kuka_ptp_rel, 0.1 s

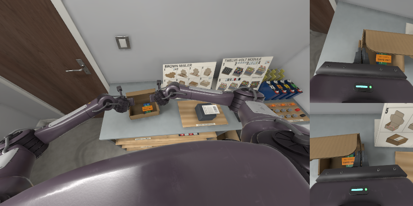R joints 51 41 -79 103 -42 -58 119, 542 -117 170, 61 -1 -79, -2 -100 0, 2. L joints 48 37 -75 101 -43 -60 116, 543 92 169, 60 0 -80, 1 -100 0, 2. Torso joints 883. Base. Head -12 58. Camera 123 -15 779, 52 -11 -85, -21 -98 0

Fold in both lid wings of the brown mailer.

R: PTP_REL {A1 1.64, A2 1.40, A3 -5.34, A4 1.60, A5 7.68, A6 -0.55, A7 -3.02}
R: GRIP(0.0)
L: PTP_REL {A1 1.77, A2 1.32, A3 -5.67, A4 1.67, A5 7.93, A6 -1.22, A7 -2.46}
L: GRIP(0.1)
SET_torso({t1 -1.8})
